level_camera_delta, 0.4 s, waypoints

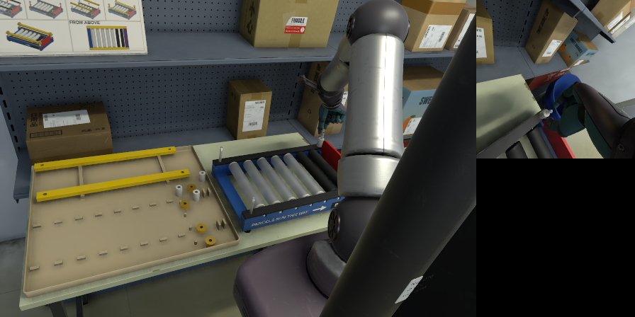R 364 563 987, 1 100 2, 60 -2 80, 14, tips 15 27 124, 15 67 126, 6 44 68, -10 40 61, -22 40 55. Base. Camera 710, 8 59 80, 99 -13 0

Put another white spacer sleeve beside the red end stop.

R347494418500500500499t500500500i500500499m500499506r500500505l501499505
